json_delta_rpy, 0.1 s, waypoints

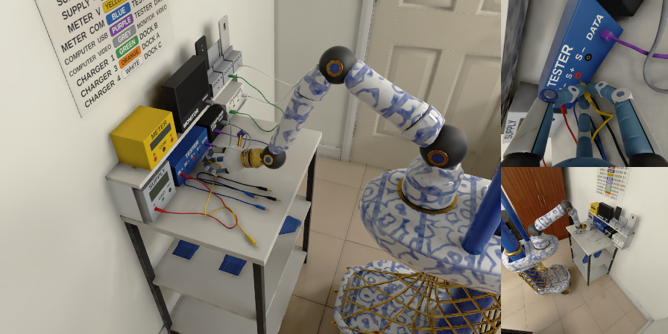R 733 45 862, 93 -2 -36, -36 0 -93, 5, tips 0 -8 145, 10 6 146, -10 5 145. Base. Camera 180 912 1749, 31 -67 -67, -92 -38 -4

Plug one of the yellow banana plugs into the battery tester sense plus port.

{"arm": {"position": {"x": 6.4, "y": 1.8, "z": -1.2}, "rotation": {"roll": -0.6, "pitch": 0.5, "yaw": 0.1}, "grip": 0.00, "thumb": {"thumb_x": 0.0, "thumb_y": 6.9, "thumb_z": -3.9}, "index": {"index_x": -13.9, "index_y": -6.2, "index_z": -8.0}, "middle": {"middle_x": 13.9, "middle_y": -3.2, "middle_z": -7.0}}}
